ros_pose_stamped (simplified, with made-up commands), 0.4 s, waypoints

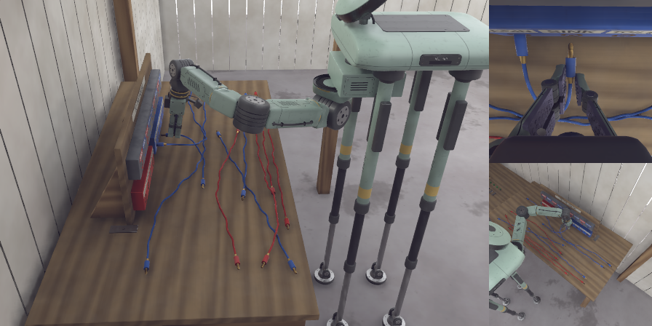R 769 -88 67, 17 0 -99, 0 -100 0, 12. Base. Camera 605 1427 938, -5 -83 -56, -100 5 1
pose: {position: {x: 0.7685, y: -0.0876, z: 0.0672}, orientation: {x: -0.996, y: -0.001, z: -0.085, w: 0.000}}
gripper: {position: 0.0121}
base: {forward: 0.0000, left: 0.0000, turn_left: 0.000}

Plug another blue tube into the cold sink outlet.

pose: {position: {x: 0.7814, y: -0.0884, z: 0.0672}, orientation: {x: -0.996, y: -0.001, z: -0.085, w: 0.000}}
gripper: {position: 0.0003}
